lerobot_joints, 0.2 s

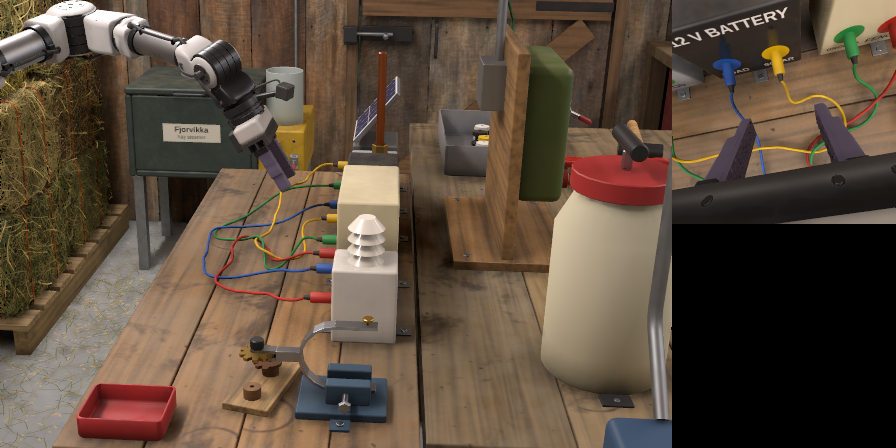R joints -69 100 91 110 -78 -62 -45, 810 104 123, 51 -2 -86, -4 -100 0, 60. Torso joints 676. Camera 917 -1412 605, -1 94 -35, 100 2 1
{"j1.pos": -68.6, "j2.pos": 100.2, "j3.pos": 91.3, "j4.pos": 110.1, "j5.pos": -78.1, "j6.pos": -62.2, "j7.pos": -44.6, "grip.pos": 55, "t1.pos": 676.2}

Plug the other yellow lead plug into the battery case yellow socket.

{"j1.pos": -73.6, "j2.pos": 103.1, "j3.pos": 87.3, "j4.pos": 115.9, "j5.pos": -82.0, "j6.pos": -64.2, "j7.pos": -45.2, "grip.pos": 55, "t1.pos": 676.2}
